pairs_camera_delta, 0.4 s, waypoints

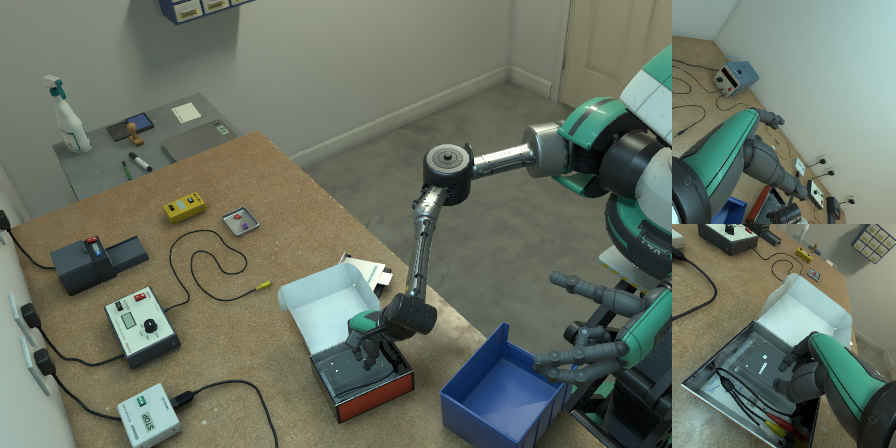R 51 259 1196, -3 82 57, -52 -50 69, 4, tips 15 33 124, 16 60 125, 6 44 75, -10 40 66, -21 39 60. L 259 115 747, -90 -9 42, 33 -79 52, 96, tips 15 12 123, 23 -106 124, 6 -106 125, -10 -40 67, -21 -39 60. Camera 1862, -11 -77 -63

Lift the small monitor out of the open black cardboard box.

R: position x=+0 y=+7 z=+5 rotation rx=-0.1 ry=+0.0 rz=+0.2 grip=+1 thumb thumb_x=+0 thumb_y=+0 thumb_z=+0 index index_x=+0 index_y=+1 index_z=+0 middle middle_x=+0 middle_y=+0 middle_z=+0 ring ring_x=+0 ring_y=+0 ring_z=+0 little little_x=+0 little_y=+0 little_z=+0 | L: position x=+0 y=+0 z=+0 thumb thumb_x=+0 thumb_y=+0 thumb_z=+0 index index_x=-1 index_y=+0 index_z=+0 middle middle_x=+0 middle_y=+0 middle_z=+0 ring ring_x=+0 ring_y=+0 ring_z=+0 little little_x=+0 little_y=+0 little_z=+0
